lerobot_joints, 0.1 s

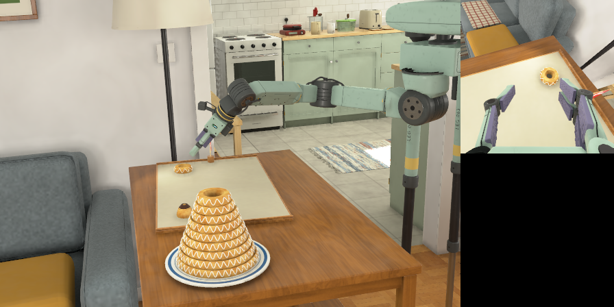R joints 81 89 -81 93 -129 82 56, 762 -449 118, 38 -55 -74, -73 -67 13, 80. Torso joints 618. Base. Camera 1523 1100 614, -47 -83 -29, -86 51 -5
{"j1.pos": 81.5, "j2.pos": 88.7, "j3.pos": -81.0, "j4.pos": 93.3, "j5.pos": -129.4, "j6.pos": 82.0, "j7.pos": 55.8, "grip.pos": 67, "t1.pos": 618.2, "forward.pos": 0.0, "left.pos": 0.0, "turn_left.pos": 0.0}

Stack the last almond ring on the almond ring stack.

{"j1.pos": 81.7, "j2.pos": 87.3, "j3.pos": -82.6, "j4.pos": 88.4, "j5.pos": -131.8, "j6.pos": 79.4, "j7.pos": 55.5, "grip.pos": 67, "t1.pos": 618.2, "forward.pos": -0.1, "left.pos": 0.0, "turn_left.pos": 0.0}
